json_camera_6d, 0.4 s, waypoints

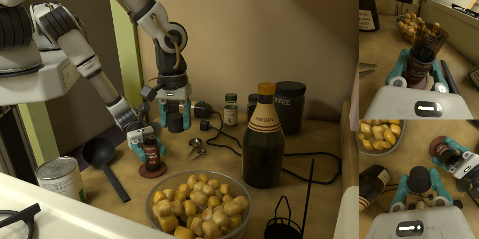R -9 6 638, 7 92 40, -94 -8 33, 39. L -69 86 691, 48 44 -75, -88 25 -42, 38. Camera 407, -7 -92 -40
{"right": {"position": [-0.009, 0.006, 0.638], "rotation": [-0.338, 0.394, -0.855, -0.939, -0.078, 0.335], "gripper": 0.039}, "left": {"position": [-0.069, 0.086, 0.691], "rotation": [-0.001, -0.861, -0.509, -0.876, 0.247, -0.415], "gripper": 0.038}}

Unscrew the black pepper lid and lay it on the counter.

{"right": {"position": [0.028, 0.079, 0.658], "rotation": [-0.546, 0.369, -0.752, -0.835, -0.167, 0.524], "gripper": 0.000}, "left": {"position": [-0.069, 0.086, 0.691], "rotation": [-0.003, -0.861, -0.508, -0.876, 0.247, -0.414], "gripper": 0.028}}
